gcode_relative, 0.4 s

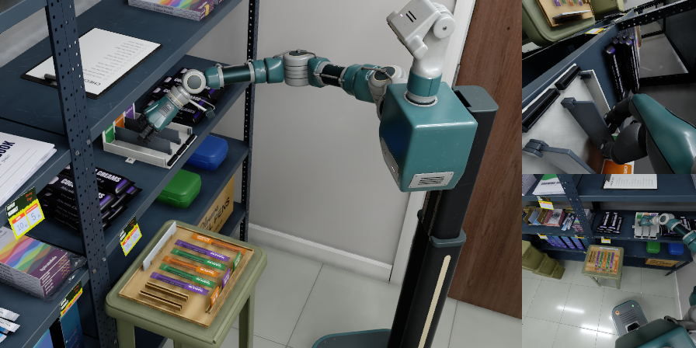R 711 -408 375, 53 -28 -80, 51 86 5, 16, tips 15 31 125, 24 62 126, 6 62 125, -10 40 65, -22 41 56. Base. Camera 695 1293 1536, -16 -78 -61, -99 16 5

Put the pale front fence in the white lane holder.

G91 G1 X-27.4 Y21.8 Z21.3 A2.3 B-0.2 C-3.7 S15.7
M100 (index) -1.0 -0.1 0.0
M100 (ring) 0.1 0.0 0.9
M100 (little) 0.9 -2.0 2.6
